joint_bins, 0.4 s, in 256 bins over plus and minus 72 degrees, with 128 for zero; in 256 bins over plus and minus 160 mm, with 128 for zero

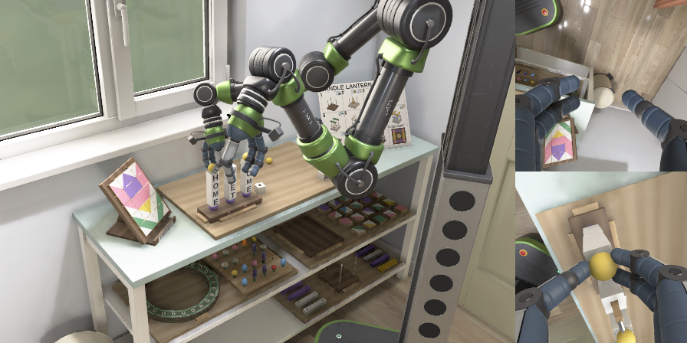R joints -14 37 44 28 -98 60, 625 -45 210, 9 -10 -99, 69 -71 13, 18, tips 0 -18 144, 12 18 146, -12 17 146. L joints 30 9 140 -24 -110 -159, 386 449 498, 6 4 -100, 39 92 6, 43, tips 0 30 146, 12 -30 146, -12 -29 146. Torso joints 824. Base. Camera 104 1421 1075, 21 -84 -49, -96 -26 3

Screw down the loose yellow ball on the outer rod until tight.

127 115 150 124 168 211 7 128 128 128 128 128 128 128 128 128 128 128 128 128 128 128 87 128 128 128 128 128 128 128 128 128 128 128 128 128
